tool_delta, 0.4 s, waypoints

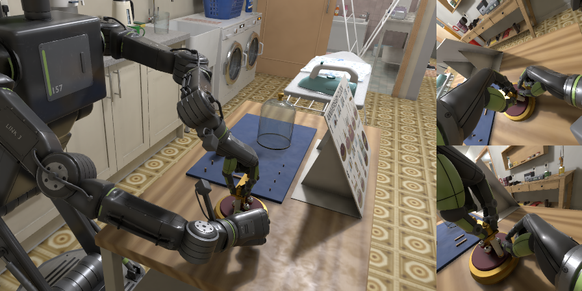R 112 552 680, 11 54 84, 98 -21 1, 0, tips 18 38 124, 16 57 126, 6 44 75, -10 40 66, -21 39 59. L 77 482 688, 0 100 0, -99 0 -14, 8, tips 15 -35 124, 24 -58 125, 7 -58 125, -10 -40 64, -21 -39 58. Base. Camera 596, 3 47 88, 100 -6 0

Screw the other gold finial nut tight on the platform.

R489494506501498501510t481487500i500500500m500500500r500501500l500500500 L501499500500500554492t501490497i499505498m500503499r500500496l501500497 B500500500
